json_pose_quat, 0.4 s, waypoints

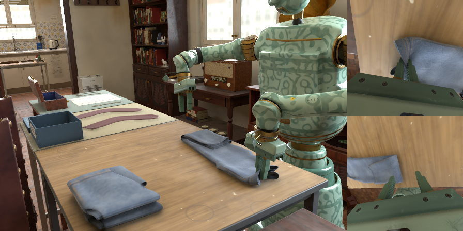R 466 -273 116, 17 31 -94, 0 -95 -31, 55. L 529 220 18, 0 -10 -100, -1 -99 10, 8. Base. Camera 1180 803 443, -50 -82 -27, -85 53 -4
{"right": {"position": [0.466, -0.273, 0.116], "rotation": [0.157, -0.984, 0.016, -0.084], "gripper": 0.055}, "left": {"position": [0.529, 0.220, 0.018], "rotation": [0.050, 0.999, -0.005, -0.001], "gripper": 0.008}, "base": [0.000, 0.000, 0.000]}

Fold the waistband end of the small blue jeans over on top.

{"right": {"position": [0.466, -0.273, 0.115]}, "left": {"position": [0.529, 0.217, 0.041], "rotation": [0.071, 0.997, -0.005, -0.003], "gripper": 0.007}}
